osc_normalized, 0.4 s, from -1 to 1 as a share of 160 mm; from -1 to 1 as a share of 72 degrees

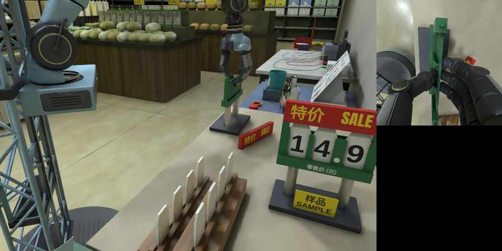R 707 0 197, 7 -7 -100, 75 -65 10, 0, tips 0 -13 175, 30 8 177, 0 8 177, -30 8 178. Camera 228 -975 466, 25 88 -40, 96 -28 0

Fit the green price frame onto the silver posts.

[0.001, 0.000, -0.024, 0.000, 0.000, 0.000, 1.00, 0.000, 0.000, 0.000, 0.000, 0.000, 0.000, 0.000, 0.000, 0.000, 0.000, 0.000, 0.000]
